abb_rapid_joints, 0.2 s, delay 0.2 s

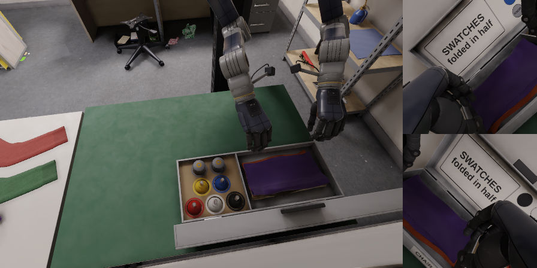R joints -48 41 60 82 -8 -59 -35, 624 -80 121, 23 7 -97, 93 27 24, 23, tips 15 27 124, 21 66 125, 4 66 125, -12 66 122, -28 68 109. L joints 31 40 -63 85 14 -56 27, 618 103 121, 24 -5 -97, -95 19 -24, 23, tips 15 -28 124, 21 -66 125, 4 -66 125, -12 -66 122, -28 -68 109. Torso joints 596. Base. Camera 902 -284 638, -53 6 -84, 13 99 -1
T_ROB_R: MoveAbsJ [-47.6,41.0,60.3,82.2,-8.1,-59.2,-35.3], vmax, fine, tool0;
T_ROB_R: g_MoveTo 23.2;
T_ROB_R: Set_thumb [15.4,27.4,124.3];
T_ROB_R: Set_index [20.8,65.8,125.3];
T_ROB_R: Set_middle [3.8,65.6,125.4];
T_ROB_R: Set_ring [-12.4,66.3,121.8];
T_ROB_R: Set_little [-27.8,67.8,108.8];
T_ROB_L: MoveAbsJ [31.3,40.3,-63.2,85.2,14.5,-56.3,27.5], vmax, fine, tool0;
T_ROB_L: g_MoveTo 23.2;
T_ROB_L: Set_thumb [15.2,-27.9,124.2];
T_ROB_L: Set_index [20.7,-66.0,125.0];
T_ROB_L: Set_middle [4.1,-66.2,125.1];
T_ROB_L: Set_ring [-12.4,-66.1,121.5];
T_ROB_L: Set_little [-28.0,-68.1,109.3];
Set_torso [596.2];
Set_base [0.0,0.0,0.0];

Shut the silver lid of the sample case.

T_ROB_R: MoveAbsJ [-46.6,46.1,59.3,82.2,-13.2,-60.5,-33.6], vmax, fine, tool0;
T_ROB_R: g_MoveTo 35.7;
T_ROB_R: Set_thumb [15.4,21.4,124.3];
T_ROB_R: Set_index [20.9,71.8,125.3];
T_ROB_R: Set_middle [3.8,72.6,125.4];
T_ROB_R: Set_ring [-12.4,73.3,121.8];
T_ROB_R: Set_little [-27.8,74.9,108.8];
T_ROB_L: MoveAbsJ [36.6,36.1,-65.2,91.3,12.8,-57.4,25.5], vmax, fine, tool0;
T_ROB_L: g_MoveTo 23.1;
T_ROB_L: Set_thumb [15.0,-27.5,124.3];
T_ROB_L: Set_index [20.7,-66.6,125.0];
T_ROB_L: Set_middle [4.1,-66.6,125.4];
T_ROB_L: Set_ring [-12.1,-66.3,121.8];
T_ROB_L: Set_little [-28.8,-67.4,110.1];
Set_base [0.0,-0.2,0.0];
